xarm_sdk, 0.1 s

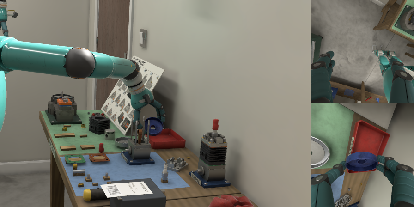R 555 -427 79, 44 -10 -89, 90 1 44, 68, tips 0 -45 146, 12 41 146, -12 41 147. L 308 407 303, 0 0 -100, 0 -100 0, 126, tips 0 75 145, 12 -74 147, -12 -74 147. Base. Camera -516 -1712 544, 63 75 -22, 77 -63 6
right.set_servo_cartesian([555.1, -426.5, 78.7, 153.6, 5.4, 87.7])
right.set_gripper_position(461)
right.move_thumb(0.0, -44.5, 145.6)
right.move_index(11.5, 40.7, 146.5)
right.move_middle(-11.5, 41.2, 146.5)
left.set_servo_cartesian([308.5, 406.8, 302.9, -179.9, 0.0, 0.0])
left.set_gripper_position(850)
left.move_thumb(0.0, 75.1, 145.4)
left.move_index(11.5, -74.1, 146.5)
left.move_middle(-11.5, -74.1, 146.5)
base.move(0.0, 0.0, 0.0)

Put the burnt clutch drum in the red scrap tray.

right.set_servo_cartesian([569.3, -433.4, 73.8, 159.9, 19.8, 101.1])
right.set_gripper_position(363)
right.move_thumb(0.0, -20.5, 141.7)
right.move_index(11.5, 19.8, 143.4)
right.move_middle(-11.5, 23.0, 143.8)
left.set_servo_cartesian([308.4, 406.9, 303.1, -180.0, 0.0, 0.0])
base.move(-0.2, 0.0, 0.0)
